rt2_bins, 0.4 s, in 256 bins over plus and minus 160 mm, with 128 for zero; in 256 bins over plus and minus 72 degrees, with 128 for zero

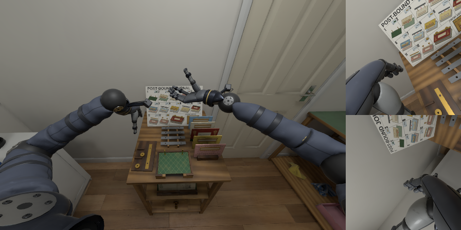R 600 156 431, 17 80 57, 24 52 -82, 96, tips 15 -12 123, 21 106 124, 4 106 125, -13 107 122, -28 104 102. L 476 328 241, 0 0 -100, -94 -34 0, 96, tips 15 12 123, 21 -106 124, 4 -106 125, -13 -107 122, -28 -104 102. Base. Camera 132 27 631, 74 25 -63, 32 -95 0

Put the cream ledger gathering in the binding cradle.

0 168 85 153 189 191 127 0 128 128 128 128 128 128 128 128 128 128 128 128 128 128 128 128 128 128 128 128 128 0 128 128 128 128 128 128 128 128 128 128 128 128 128 128 128 128 128 128
